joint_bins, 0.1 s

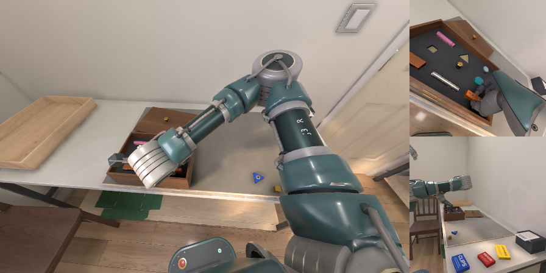R joints 102 17 -105 132 67 -98 134, 379 25 74, -5 1 -100, 94 -33 -5, 3, tips 16 33 124, 16 57 125, 7 45 62, -10 43 56, -22 41 51. Torso joints 576. Base. Head -14 49. Camera 128 -21 514, 64 -16 -75, -25 -97 0

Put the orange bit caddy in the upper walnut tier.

128 128 128 128 127 128 129 0 128 122 130 127 133 130 128 128 128 128 128 128 128 128 128 128 128 128 128 128 128
